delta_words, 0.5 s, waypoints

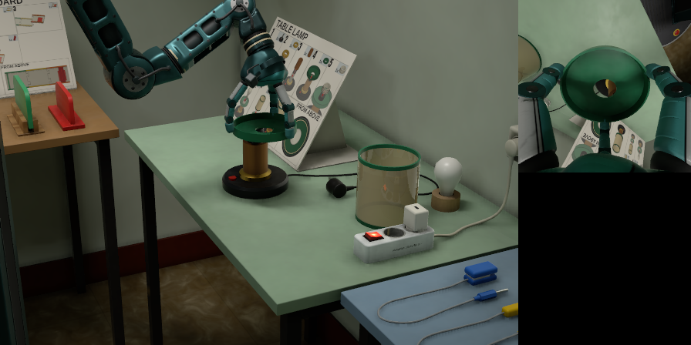R 10 630 1716, 1 100 -1, -69 1 72, 130, tips 0 -73 154, 63 37 153, -64 37 153. Base. Camera 1605, 0 40 92, 100 0 0

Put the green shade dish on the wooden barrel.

R left 20 down 4 away 62 ccw 9 close 15t500507501i485491502m516491502 B501500500
